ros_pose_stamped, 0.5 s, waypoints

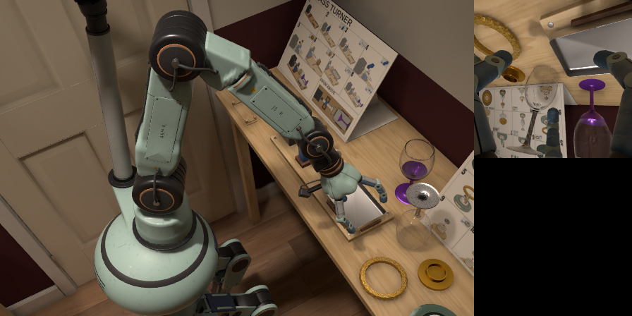R 368 -229 101, 32 -31 -90, 77 63 5, 105, tips 0 -61 146, 52 31 147, -52 30 147. Base. Camera -72 -762 1101, 19 63 -75, 90 -42 -13
pose: {position: {x: 0.3682, y: -0.2291, z: 0.1005}, orientation: {x: 0.421, y: 0.878, z: -0.074, w: 0.216}}
gripper: {position: 0.1053}
thumb: {thumb_x: 0.0000, thumb_y: -0.0607, thumb_z: 0.1464}
index: {index_x: 0.0524, index_y: 0.0307, index_z: 0.1468}
middle: {middle_x: -0.0525, middle_y: 0.0304, middle_z: 0.1466}
base: {forward: 0.0000, left: 0.0000, turn_left: 0.000}

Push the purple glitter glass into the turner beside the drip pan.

pose: {position: {x: 0.3878, y: -0.2286, z: 0.1067}, orientation: {x: 0.628, y: 0.706, z: 0.061, w: 0.321}}
gripper: {position: 0.1056}
thumb: {thumb_x: 0.0000, thumb_y: -0.0609, thumb_z: 0.1464}
index: {index_x: 0.0527, index_y: 0.0309, index_z: 0.1468}
middle: {middle_x: -0.0527, middle_y: 0.0301, middle_z: 0.1464}
